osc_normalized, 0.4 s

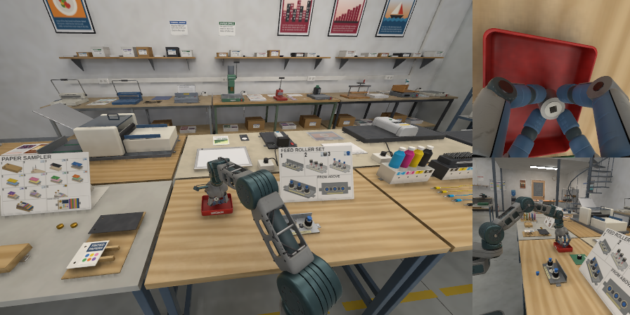R 752 44 40, 30 1 -95, 69 -69 21, 26, tips 0 -22 157, 22 0 157, 0 23 157, -22 0 157. Base. Camera 27 139 702, 84 -24 -49, -27 -96 0

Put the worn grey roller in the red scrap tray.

[-0.001, 0.002, -0.056, 0.000, 0.000, 0.000, 0.86, 0.000, 0.000, 0.000, 0.004, -0.006, 0.003, -0.006, 0.004, 0.007, 0.002, -0.006, 0.002, 0.000, 0.000, 0.000]
